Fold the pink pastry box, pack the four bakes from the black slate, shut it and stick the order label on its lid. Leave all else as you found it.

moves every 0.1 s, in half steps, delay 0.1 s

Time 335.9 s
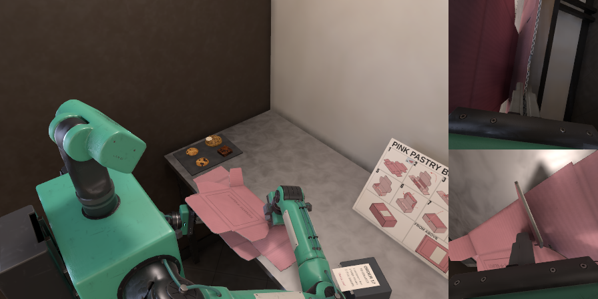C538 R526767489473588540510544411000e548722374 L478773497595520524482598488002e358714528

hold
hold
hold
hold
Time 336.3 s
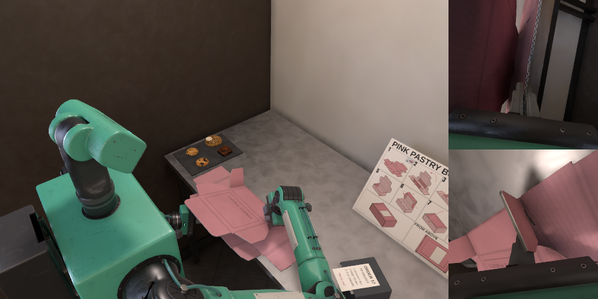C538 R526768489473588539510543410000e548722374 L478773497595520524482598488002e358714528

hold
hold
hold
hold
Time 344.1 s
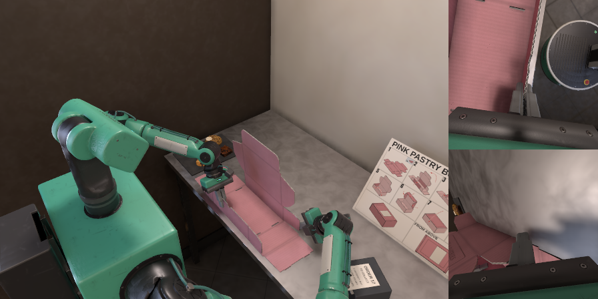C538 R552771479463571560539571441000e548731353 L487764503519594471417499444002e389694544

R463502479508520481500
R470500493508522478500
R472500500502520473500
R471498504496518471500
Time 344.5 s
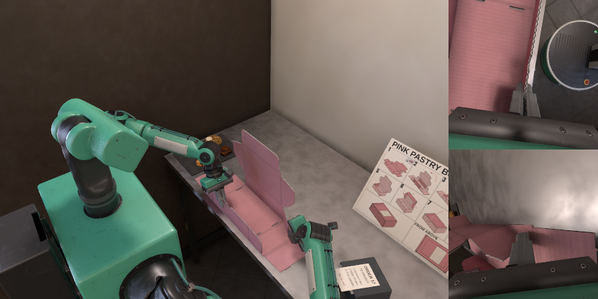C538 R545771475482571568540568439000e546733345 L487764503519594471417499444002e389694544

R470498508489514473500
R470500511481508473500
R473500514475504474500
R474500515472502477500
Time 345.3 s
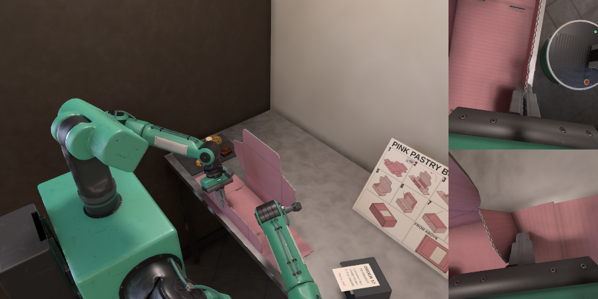C538 R533771480520587544552529420000e544733366 L487764503519594471417499444002e389694544

R477498546475500479500
R485498555480500480500
R498498561486500486500
R511498559494500492500
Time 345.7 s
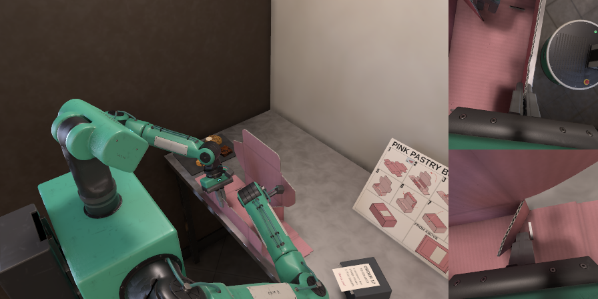C538 R529771492535590526554503416000e537726391 L487764503519594471417499444002e389695544

R512498536498500496500
hold
hold
hold
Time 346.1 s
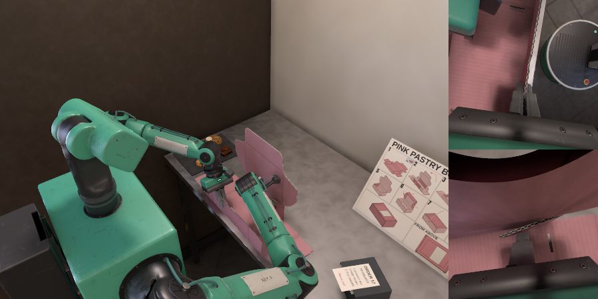C538 R530771499538589524554500416000e534725396 L487764503519594471417499444002e389695544

R501498496
R497500485502500501500
R492500470503500503500
R493498450508500509500e524514447
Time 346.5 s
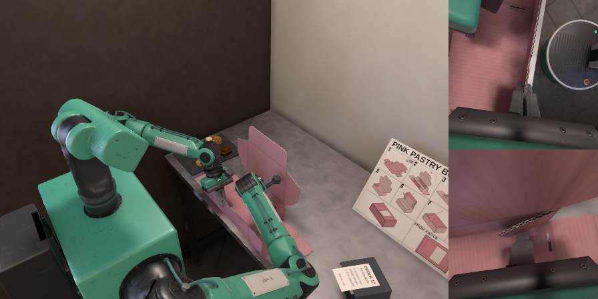C538 R530771497537589525554501416000e536726392 L487764503519594471417499444002e389695544

R497498432511500515500e534518422
R505496423510498522500
R508496418507498529500
R507492414500496531500
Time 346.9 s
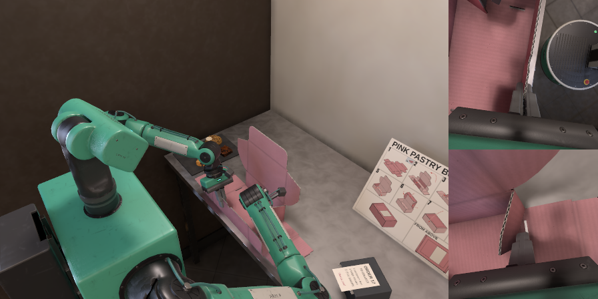C538 R530771482525591532554514417000e543730373 L487764503519594471417499444002e389694544

R499492411493496528500
R492492410489496519500e521494431
R485494409486496514500
R474494413486496514500
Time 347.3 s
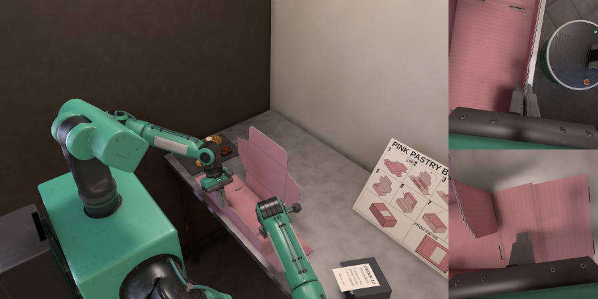C538 R529769463508596528553520418000e548730356 L487764503519594471417499444002e389694544

R457496420486496517500
R439500433485496518500
R426504454486496517500
R434506494490498512500
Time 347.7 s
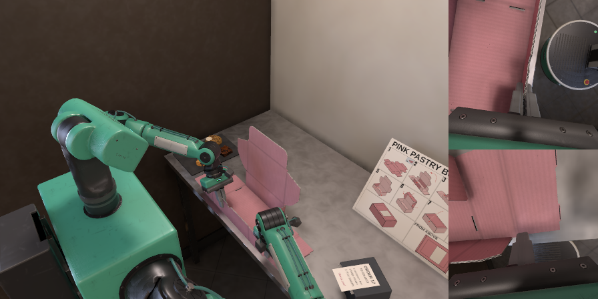C538 R521769448497598519554518418000e547731349 L487764503519594471417499444002e389694544

R452508530
R486508548
R516504553e501490545
R537500549
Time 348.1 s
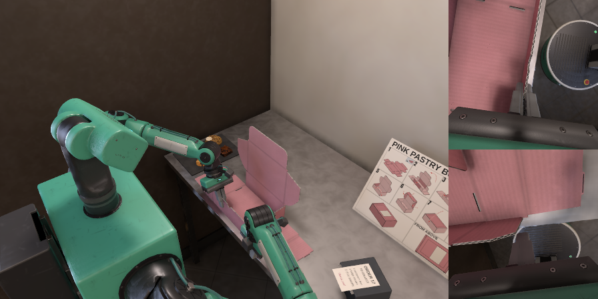C538 R512771454491599514553517417000e544733359 L487764503519594471417499444002e389694544

R547500547
R542500553499500502500
R528498560496498502500
R510498563490498502500
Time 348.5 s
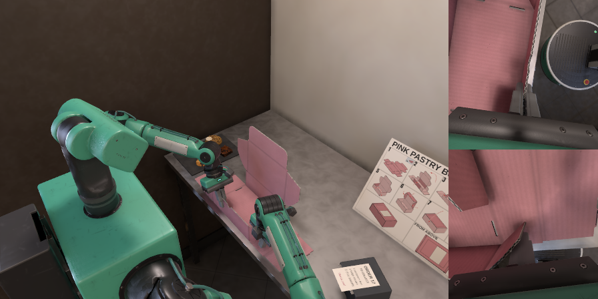C538 R521771465490599513554516417000e544730370 L488764503519594471417499444002e389694544

R490498562485500503500
R471498557482500503500
R459498549482498503500
R445498535485498503500
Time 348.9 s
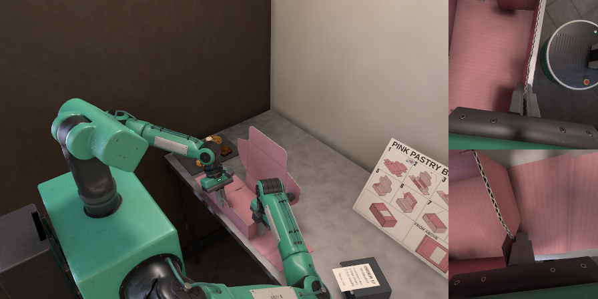C538 R519771477488599502554509416000e540727384 L488764503519594471417499444002e389694544

R440498522486500501500
R450498510490500502500
R465498502496500502500e487496518
R483498496497500500500
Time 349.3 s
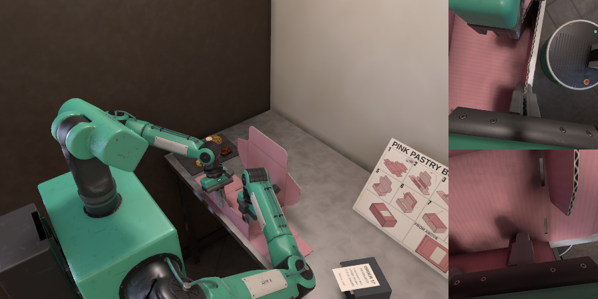C538 R506771483486599491554500416000e532726397 L487764503519594471417499444002e389694544

R495494496
R500484497501500498500
R501466498
R504440501504500495500
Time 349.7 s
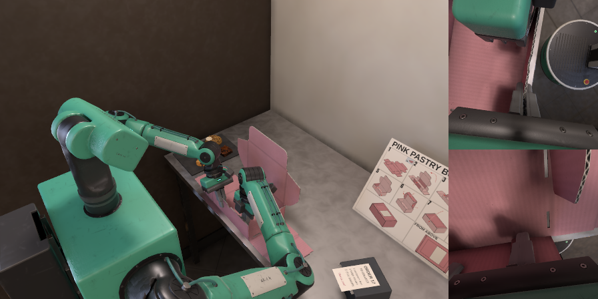C538 R505769483486599491555500416000e532725397 L487764503518594471417499444002e389694544

R508418499506500492500e538444508
R510414485509500486500e559420495
R511426465511500483500e558434478
R513454438515500479500e550472450
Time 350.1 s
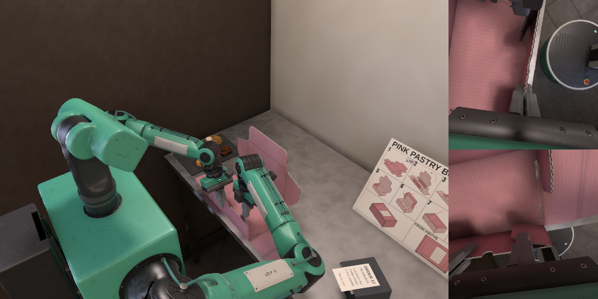C538 R506754482493600495555500416000e540714398 L487764503519594471417499444002e389694544

R512480417516500474500e548490430
R513490409516500474500e552472429
R512492414516500474500e547466435
R508494434511500481500
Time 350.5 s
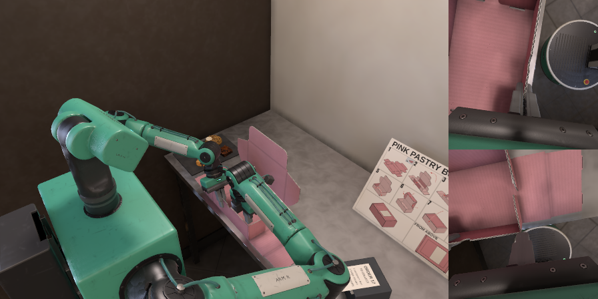C538 R509747466511599508555500416000e552708384 L487764503519594470417499445002e389694544

R505496457507500488500
R504498480
hold
hold
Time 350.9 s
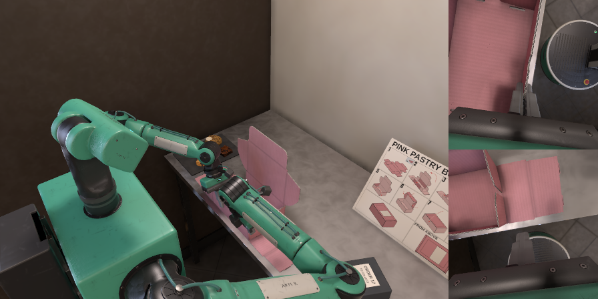C538 R510746456521597514555500416000e556706376 L487764503519594470417499444002e389694544

hold
hold
hold
R499504486504500495540 L494502498496498502500
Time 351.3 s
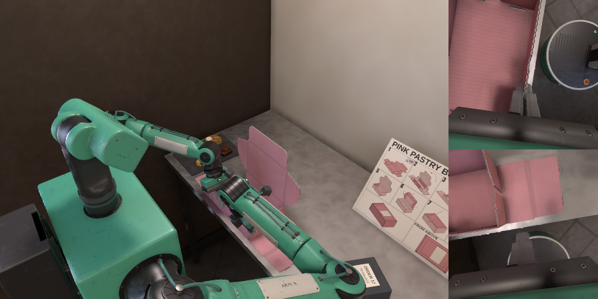C538 R510746456521597514555500416000e556706376 L487764503519594470417499444002e389694544

R499510470506500490540 L493492499491498498500
R500518448510502482540 L493480502485498493500
R498524431514502477540 L493476505482498490500
R497530422516500474528 L495484503487498494500
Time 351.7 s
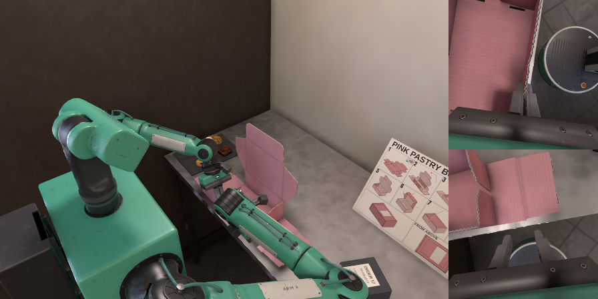C538 R510750446533592521554500416060e557708369 L486760505523590462417498444002e384693544

R502532423516500474500e507514448 L498496499
R511546437516500474500e504516449
R523558454516502474500e500520453
R534564479512500479500e498518462
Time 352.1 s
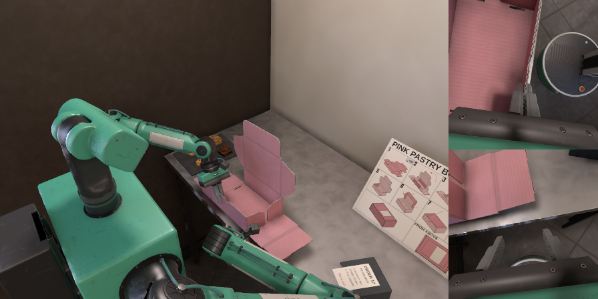C538 R512759434548582531554500416068e558711360 L486760505524589461417498444002e383693544

R544560500510500485500e499510470
R551540517508500491500e504496480
R552518525
R551504530
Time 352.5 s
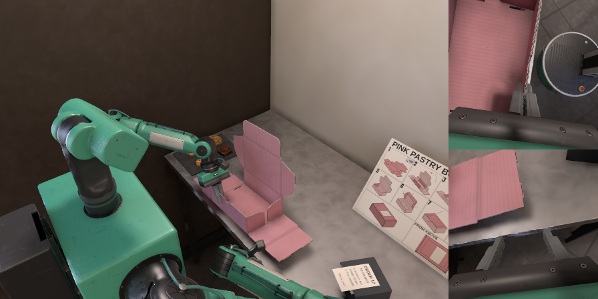C538 R524770436556574536554500416068e559712353 L486760505523589461417498444002e383693544

R547500529
R535498521
R521498512e505486504 L500500497
R510498506 L501510493506500505500
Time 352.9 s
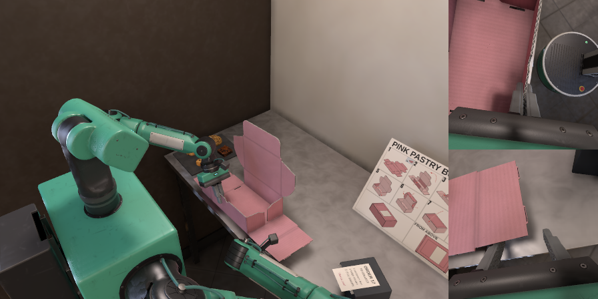C538 R532770441556575536554500416068e560709352 L486760505524589461417498444002e383693544

R502496501 L502520488515500510500
L505524488514502509500
R498494499503500500500 L504522493509502508500
R495474503514500509500 L498516496e522500502
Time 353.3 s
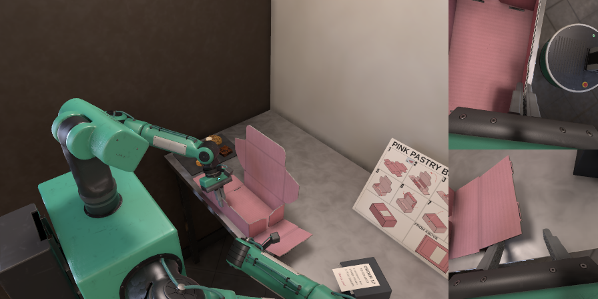C538 R532769441556574536554501416068e560709353 L487764503519594470418498443002e388695544

R491454508524500518500 Le512498502
R486442517527500520500
R480440527526500522500
R475444536520500520500e504490501
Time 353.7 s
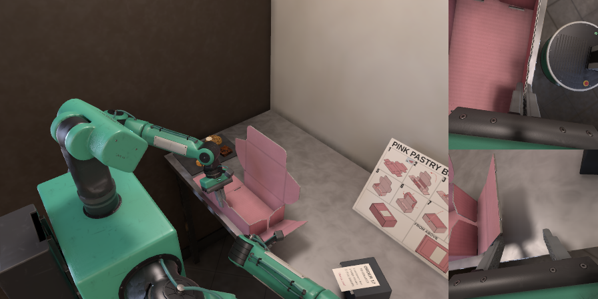C538 R528759445545574550552523418068e561707346 L487764503519594471418499443002e389694545

R471448541513500516500e504488527
R468454544499498510500e503482552
R470462542486496507500
R468466544482496506500
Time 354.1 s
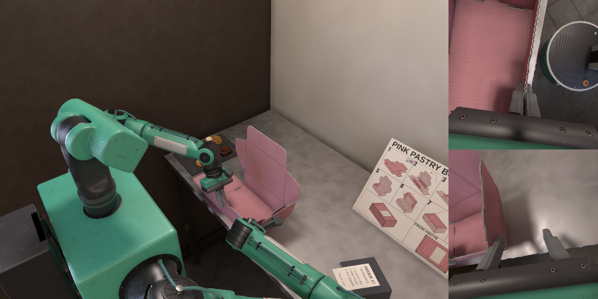C538 R523750453538576552551529419068e562704352 L487764503519594471418499443002e389694545

R470472545482494509500
R482482550489494517500
R496490551494494523500e498490524
R502494551487496518500e495482540
